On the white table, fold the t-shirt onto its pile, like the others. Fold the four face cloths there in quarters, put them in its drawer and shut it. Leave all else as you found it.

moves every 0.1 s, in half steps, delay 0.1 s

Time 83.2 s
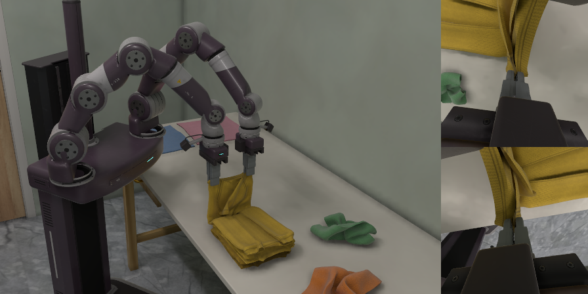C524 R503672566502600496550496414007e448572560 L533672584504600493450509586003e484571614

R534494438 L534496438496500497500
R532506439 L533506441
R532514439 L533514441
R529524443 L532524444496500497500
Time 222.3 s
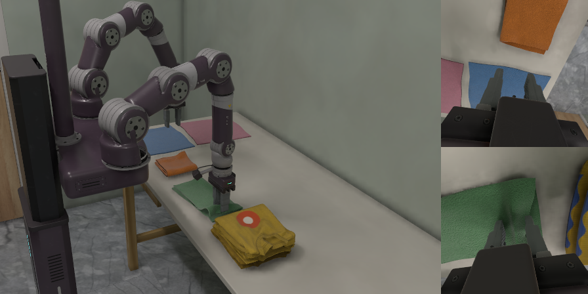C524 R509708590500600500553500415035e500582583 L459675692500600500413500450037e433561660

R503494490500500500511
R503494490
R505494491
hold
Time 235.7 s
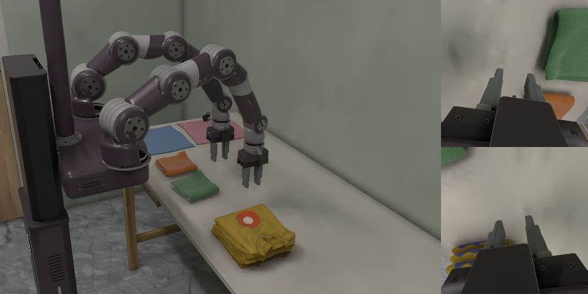C524 R535692602500600500588500547036e502578577 L508692652499600500412499452037e465582638

hold
hold
hold
R499498502 L499498502
hold
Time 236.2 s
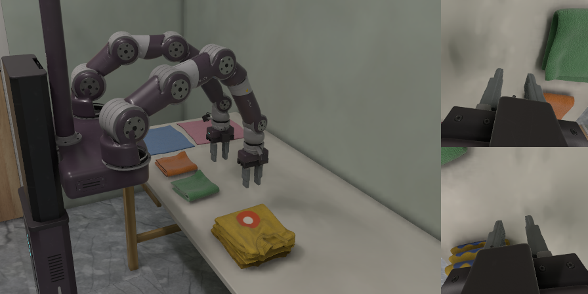C524 R535692602500600500588499547036e502578578 L507692652499600500412500452037e465582638

R497498501
hold
hold
hold
B500504500
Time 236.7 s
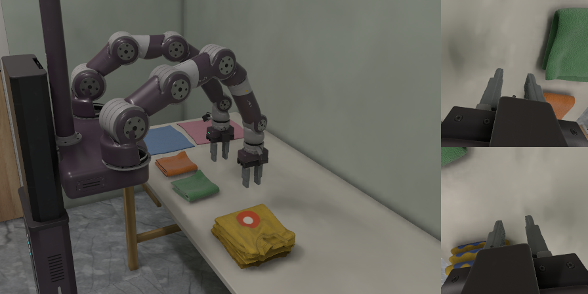C524 R535692603500600500588499547036e502578578 L507692652499600500412500452037e465582638

B500512500
B500520501
B500528501
B500536501
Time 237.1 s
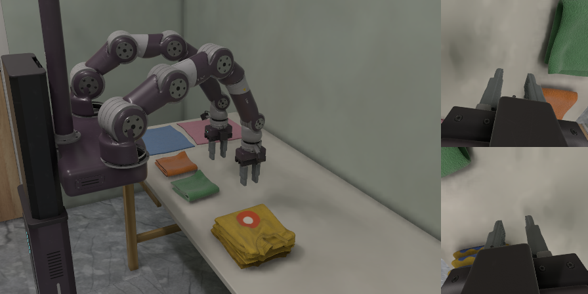C524 R532692608500600501588499548036e500578582 L505692657499600500412500452037e463582642

B500544501
B500551501
B500557501
B500562502
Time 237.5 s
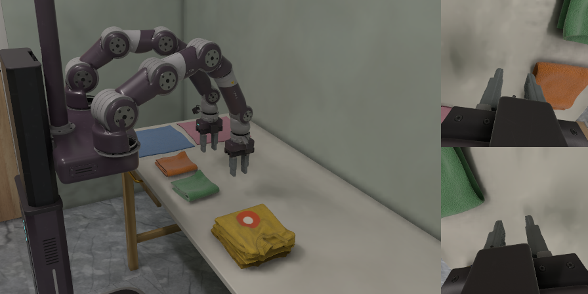C524 R521692628500600501588499548036e488578603 L494692678499600500412500452037e451582663

B500565502
B500569502
B500572502
B500572502
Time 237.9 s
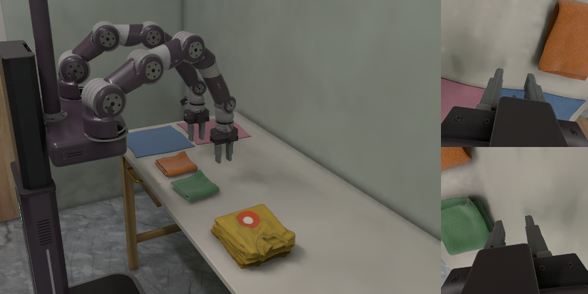C524 R507692654500600500588499548036e474578629 L479692704499600500413500451037e436582689

B500572502
B500572502
B500569502
B500568502
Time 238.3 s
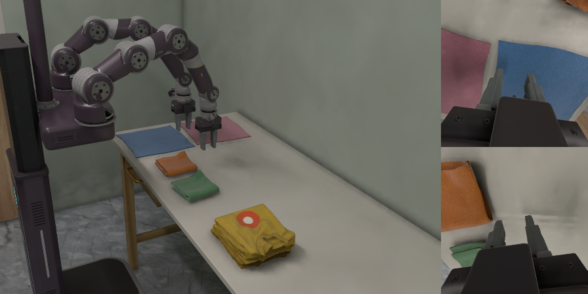C524 R493692678500600500587499549036e463578649 L465692728500600500413500451037e425582709

B500564502
B500559502
B500553502
B500547501
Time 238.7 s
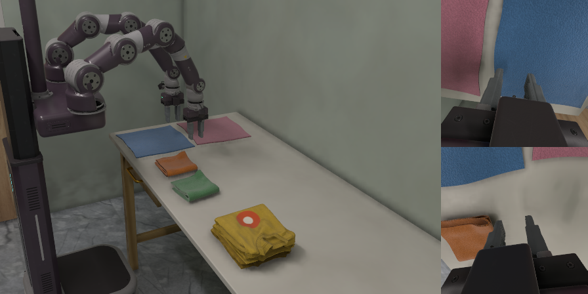C524 R478692705501600500587499549036e447578679 L450692754500600500413500450037e408582738

B500540501
B500532501
B500524501
B500516500
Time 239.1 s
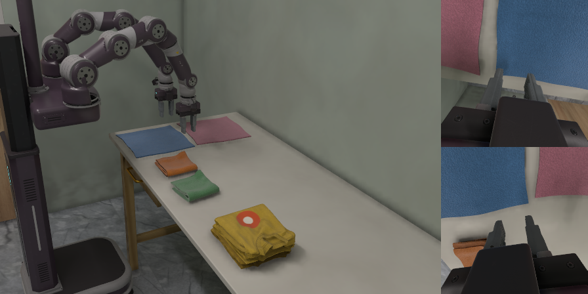C524 R472692717501600500587499550036e441578689 L443692766500600500413500450037e402582749

B500508500
hold
hold
hold
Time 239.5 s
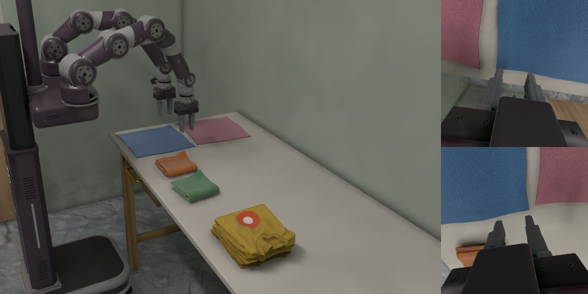C524 R471692719500600500587499550036e438578693 L442692768499600500413500450037e400582752

hold
hold
R500516504 L499516506
R501534505 L502534513
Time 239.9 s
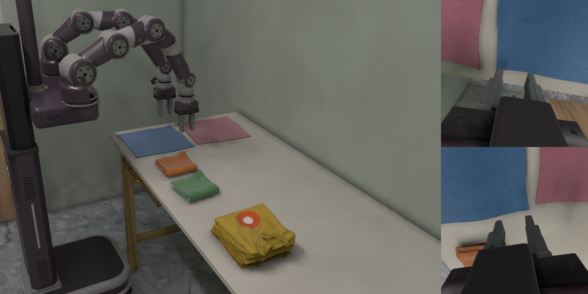C524 R471692719501600500587499550036e438578693 L442692768500600500413500450037e400582752

R503542506 L504542516
R505542507500500500500 L504542516
R502540508 L503540515
R500538507 L502538513499500497500
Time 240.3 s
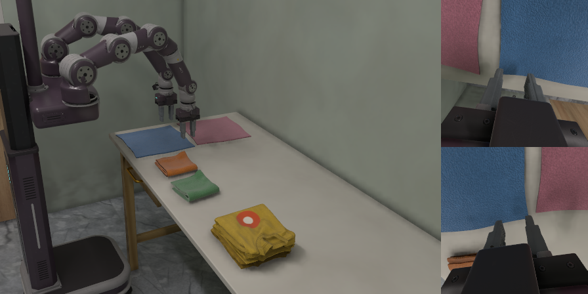C524 R472702721500600500587500550036e440586695 L443702772499600500413499450037e402590755

R500528504 L500528507
R500518500 L499518502
R498512499 L498512499
R498512499 L498512499
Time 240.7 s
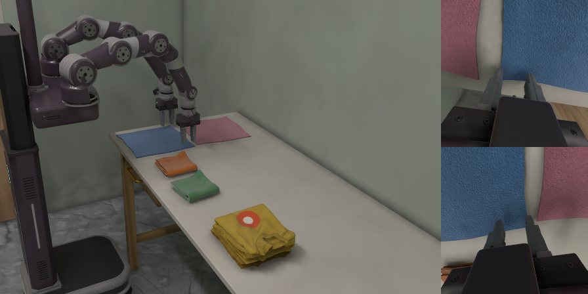C524 R472707722500600500587500550036e441592696 L444708773500600499413500450037e403596757

R498512499 L498510499
R498512499 L498510499
R498512499 L498512499
R498512499500500500494 L498512499500500500492
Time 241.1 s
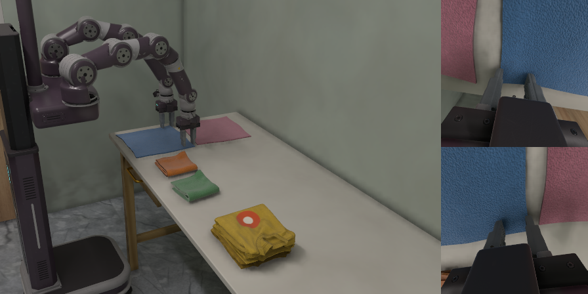C524 R472710722500600500587500550036e441595697 L444710773500600499413500450037e403598757

R493506496 L495506497
R491502492500500500494 L490506494500500500494
R489504491 L486506492
R490504494500500500493 L488504493500500500493
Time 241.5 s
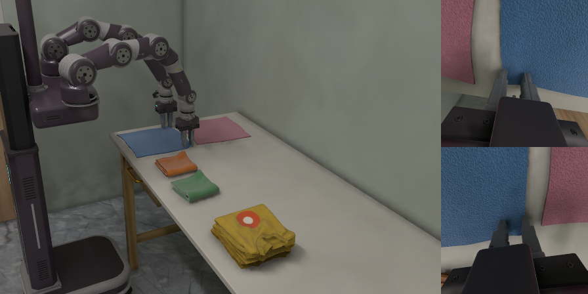C524 R471711721500600500587500550024e441595697 L443711773501600500413501450024e403598757

R490504494 L488504493
R490504494499500502493 L490506494501500503493
R489504491 L488506493
R491504492499500502495 L488506493500500500495
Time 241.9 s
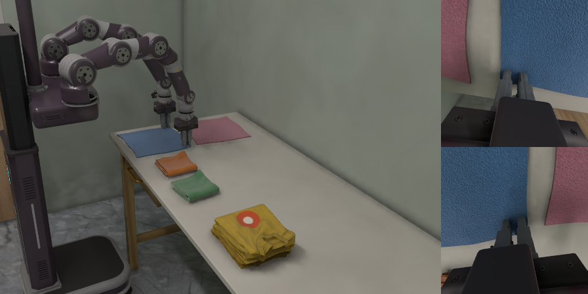C524 R470711721500600500587500550013e441595697 L442711772500600500413500450013e403598756

R491504492
L490506497499500502500
R493504496
R493504496500500500495
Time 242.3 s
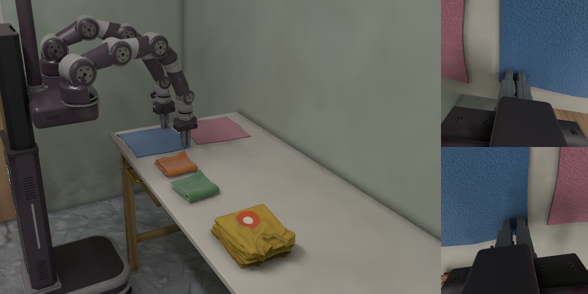C524 R469711720500600500587500550011e441594697 L441711772501600500413501450007e403597756

hold
R496504495499500502495
hold
hold
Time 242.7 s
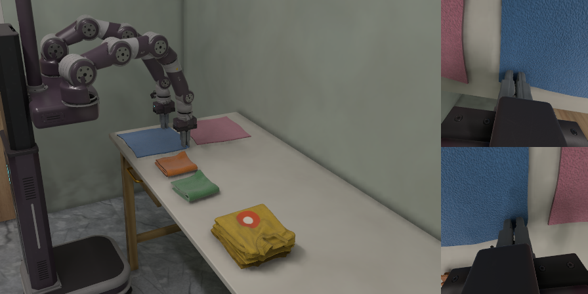C524 R469711720500600501587500550008e441594697 L441711771501600500413501450007e403597756

hold
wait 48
R496492495 L490494497
R494482494 L489484496
R493472496 L491474495500500500495
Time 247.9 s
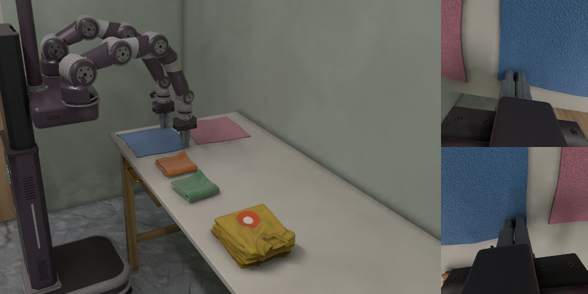C524 R468710720500600500587500550007e441592696 L440710771500600500413500450006e402595756

R491468495 L493466496
R491466495 L491464495
R491472495 L493472496
L495486497
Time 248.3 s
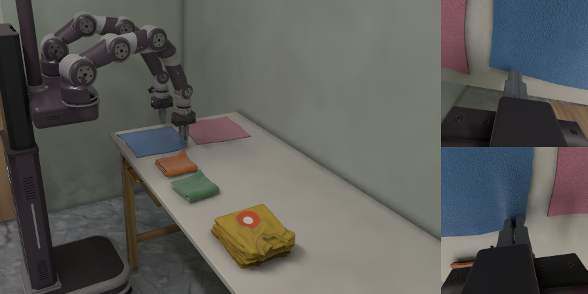C524 R467704719500600500587500550007e440587696 L439704770501600500413501450000e401590755

hold
hold
hold
L498498499500486500500
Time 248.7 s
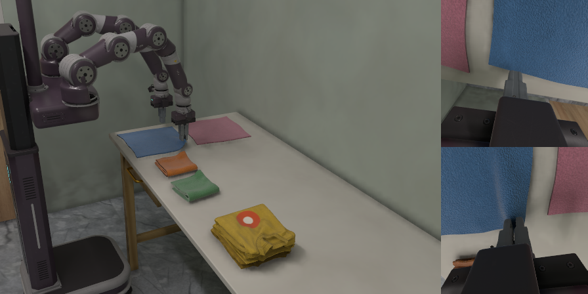C524 R467703719500600500587500550007e439586696 L439703770501600500413500450000e401589755

L499500497500472500507
R498498499 L501500498500466500500
L501500498500466500500
L501500498500466500500
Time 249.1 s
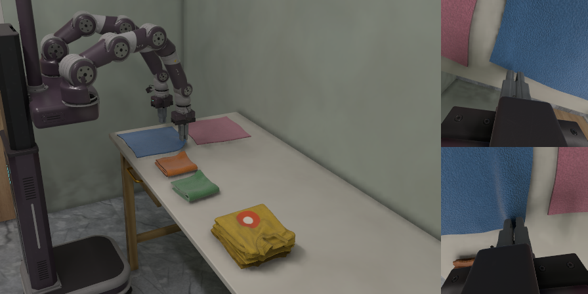C524 R467703719500600500587500550007e439586696 L439703770501600500427500432004e401589755

L501500498500466500504
L500500500500466500500
L500500500500466500503
L501500498500466500500
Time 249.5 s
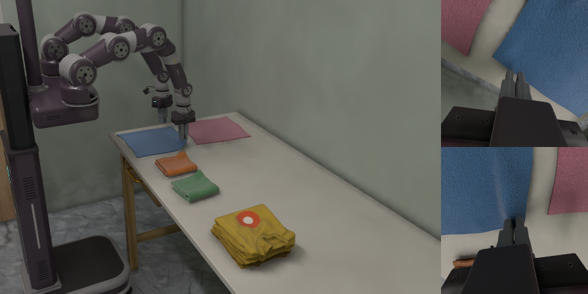C524 R467703719500600500587500550007e439586696 L439703770500600499446500416008e401589755

L501500498500466500500
L501500498500466500500
L501500498501466498504
L501500498501466498500
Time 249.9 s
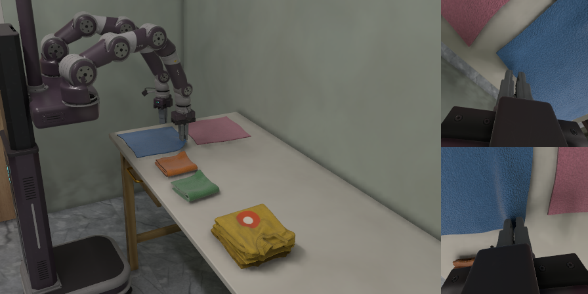C524 R467703719500600500587500550007e439586696 L440704770501600500466500406012e401590755

L501500498500466500500
L503500499500466500500
L501502498500468500504
L500502500500468500500
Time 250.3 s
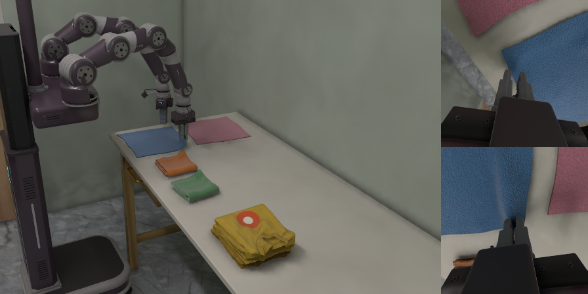C524 R467703719500600500587500550007e439586696 L441704770501600500491500400016e401590755

L500500500500466500500
L501498498500466500500
L501500498500466500503
L501500498500466500500
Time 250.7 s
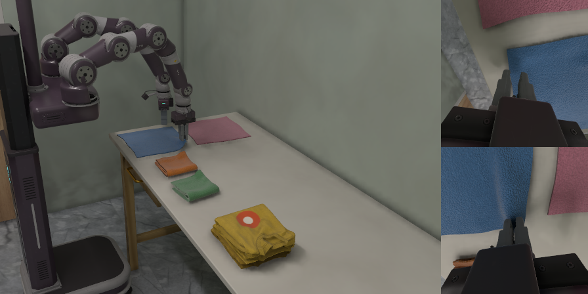C524 R467703719500600500587500550007e439586696 L441705770501600500519500402019e402591755

L501500498500466500500
L501500498500466500500
L501500498500468500504
L501500498500468500500
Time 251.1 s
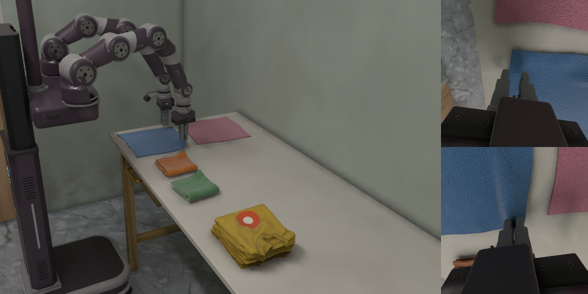C524 R467703719500600500587500550007e439586696 L441705770500600500540500408023e402592755

L501500498500466500500
L501500498500466500500
L500500500500466500503
L500500500500466500500
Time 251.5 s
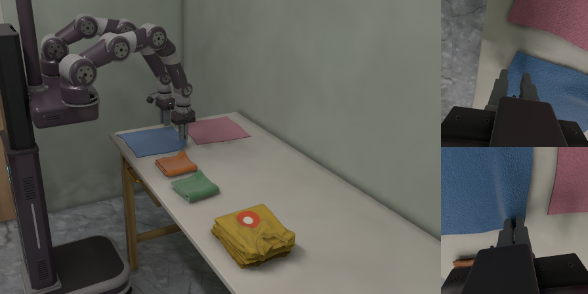C524 R467703719500600500587500550007e439586696 L442706770500600500564500423026e402593755

L501500498501466498500
L501500498501466498500
L501500498500468500504
L501500498500468500500
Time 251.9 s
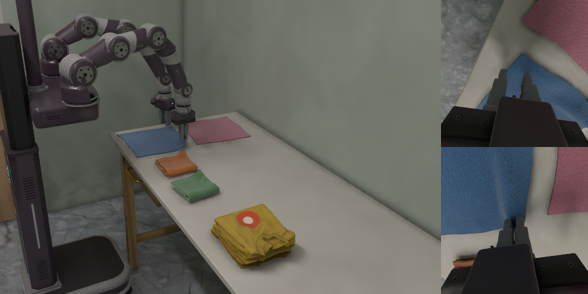C524 R467703719500600500587500550007e439586696 L442706770501600500581500441030e403593755

L501500498500466500500
L500500500500466500500
L500500500500466500503
L501500498500466500500
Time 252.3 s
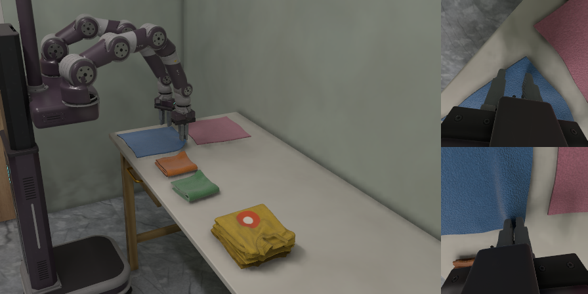C524 R467703719500600500587500550007e439586696 L443706770500600500592500460033e403594755

L501500498500466500500
L501500498500466500500
L501500498500466500504
L501500498500468500500
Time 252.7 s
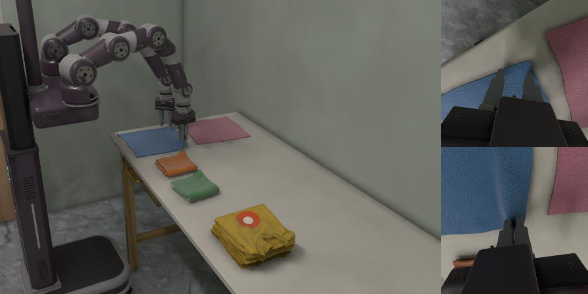C524 R467703719500600500587500550007e439586696 L443707770500600500599500488037e403594754

L501498498501468498500
L500498500501466498500
L500500500500466500503
L501500498500466500500
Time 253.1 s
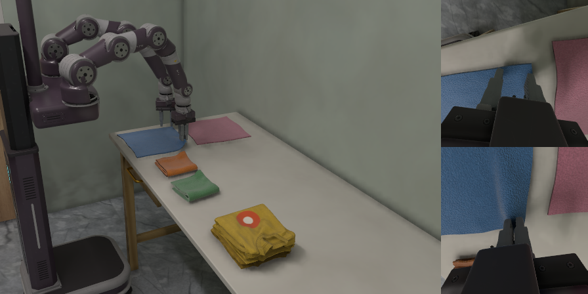C524 R467703719500600500587500550007e439586696 L444707770500600500599500513040e403595754

L503500499500466500500
L501500498500466500500
L500502500500470500500
L498506499500480500500
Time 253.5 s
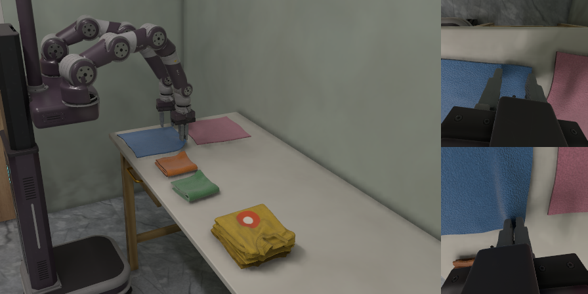C524 R467703719500600500587500550007e439586696 L445708770500600500593500537040e404596754

L498510499500494500503
L498510499
L498510499
L498512499
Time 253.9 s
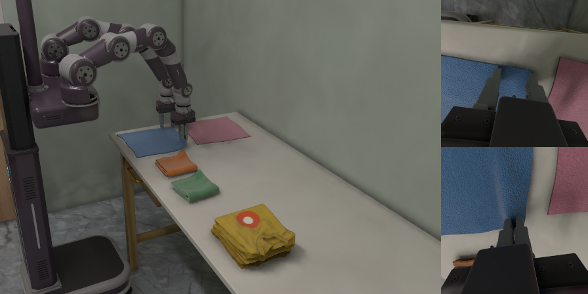C524 R467703719500600500587500550007e439586696 L445710770500600500592500540043e404597755

L498512499
L498506499500500500497
L498506499500500500509
hold
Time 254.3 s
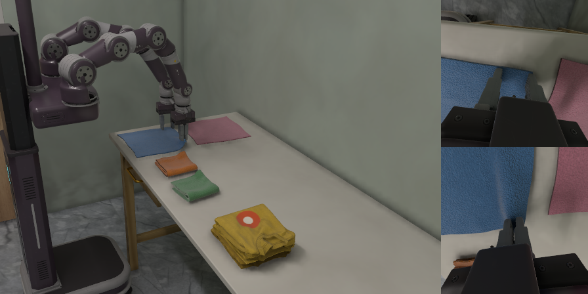C524 R467703719500600500587500550007e439586696 L445711770500600500592500540040e404599755

hold
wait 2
L493506496500500500494
L488506493500500500490
L487506495
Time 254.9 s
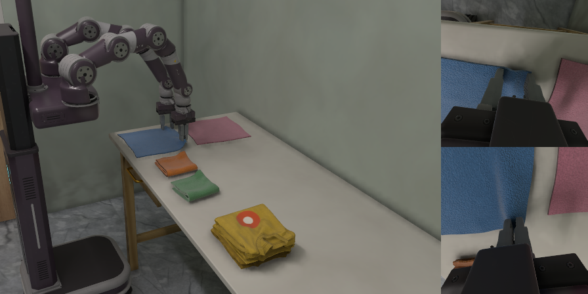C524 R467703719500600500587500550007e439586696 L444711770500600500592500540032e404599755

L487506495500500500492
L485506494
L487506495502500501494
L487506495501500503500
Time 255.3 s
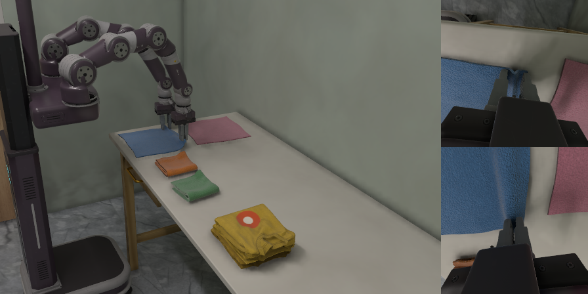C524 R467703719500600500587500550007e439586696 L443711769501600500592499540017e404597754

L487506495499500502494
L487506495
L487506495499500502496
L487506495
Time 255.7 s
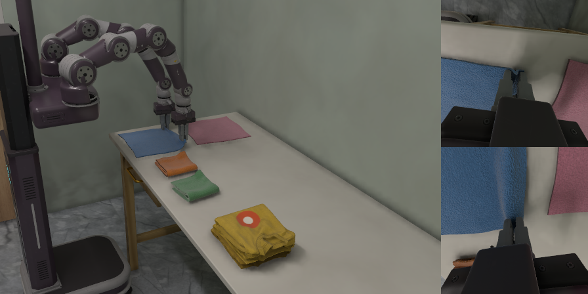C524 R467703719500600500587500550007e439586696 L442711768501600500592499540007e403597754

L489506496
hold
hold
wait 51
L494494499
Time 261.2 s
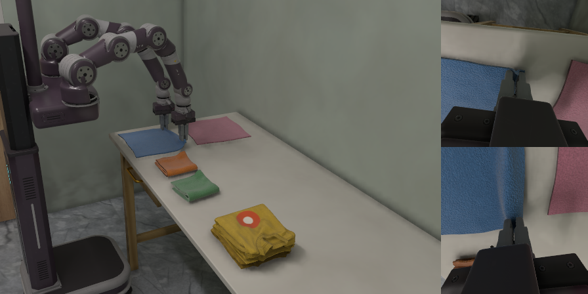C524 R467703719500600500587500550007e439586696 L441711768501600500592500540007e403596754

L494484499
L497474498500498500500
R497496498 L497468498
R495488497 L497466498
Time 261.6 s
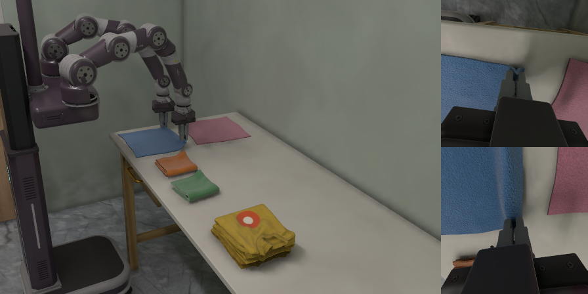C524 R467703719500600500587500550007e439586696 L440706768500600500591500541007e402592754

R491480495 L495466497500498500500
R488474493 L490466494
R484472491 L487466495
R482472492 L482468492500498500500
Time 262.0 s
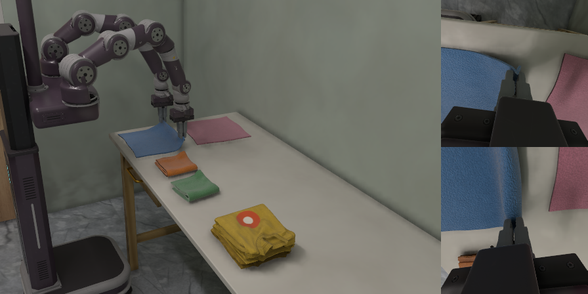C524 R465699718500600500587500550007e438582695 L439700767501600500591500541007e401587753

R480472491 L478468490
R478472487 L473470487
R472474484 L470470485499498502500
R469476482 L466472483
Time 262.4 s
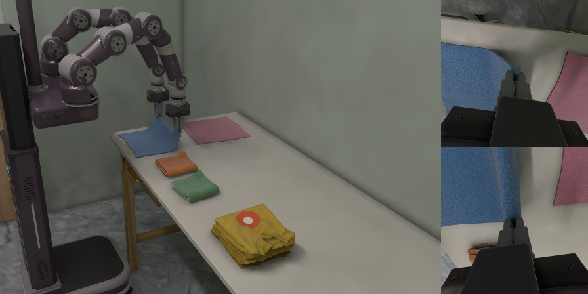C524 R460693715500600500587500550007e435574693 L433693765501600500590500543007e397578751

R469476482 L464476482502498501500
R464478482 L461480480502498501500
R461482480 L461482480500498500500
R462486478 L459486479499498502500
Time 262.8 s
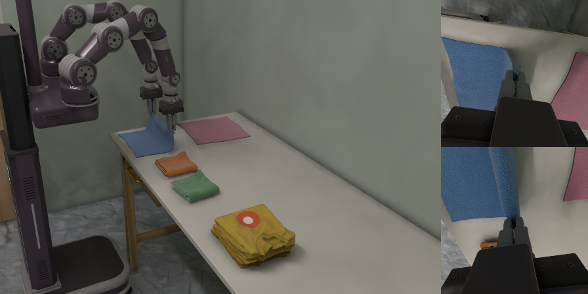C524 R453688711500600500587500550007e431567692 L426689761501600501590499544007e393571749

R462492478 L459490479499498502500
R460498477 L461498480499498502500
R461502480 L461504480500498500500
R461508480 L461510480500498500495
